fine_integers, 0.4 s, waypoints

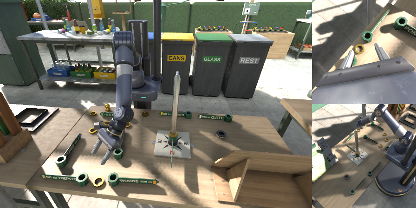R 690 -16 125, 46 -46 -76, -59 -80 12, 64. Base. Camera 1164 308 729, -84 -11 -54, -13 99 0
69023,-1553,12539,25602,-7891,8816,6378,0,0,0

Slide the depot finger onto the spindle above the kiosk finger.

73270,-7014,8363,21264,-13178,9786,6378,-5,-5,0
